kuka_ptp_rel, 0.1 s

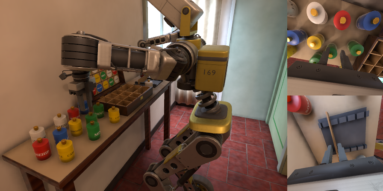R joints 110 66 -117 101 -84 80 -56, 431 -348 71, 0 0 -100, -100 1 0, 18. L joints 120 59 -124 112 -79 77 -134, 406 277 96, 0 0 -100, -1 -100 0, 34. Torso joints 319. Base. Camera -134 808 436, 41 -83 -39, -90 -43 -3

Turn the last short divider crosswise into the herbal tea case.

R: PTP_REL {A1 -0.54, A2 -0.14, A3 -0.12, A4 -0.03, A5 -0.29, A6 -0.59, A7 0.15}
